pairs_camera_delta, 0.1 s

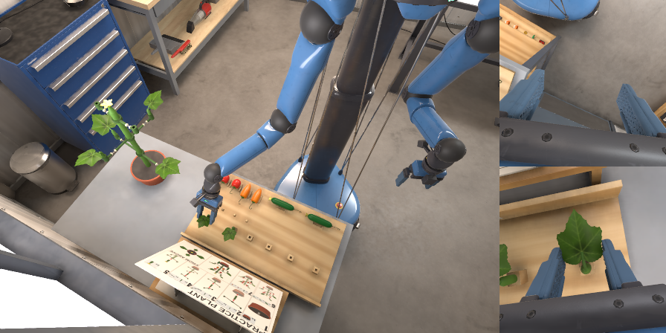R -179 209 1134, -22 82 53, -89 -38 23, 49. L 604 61 1025, 2 49 87, 99 9 -7, 94. Base. Camera 1158, -2 -49 -87

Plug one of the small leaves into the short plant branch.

R: position x=+0 y=-5 z=-9 rotation rx=+0.1 ry=-0.1 rz=+0.0 grip=-9 | L: position x=+0 y=+0 z=+0 | base forward=+0 left=+0 turn_left=+0.0
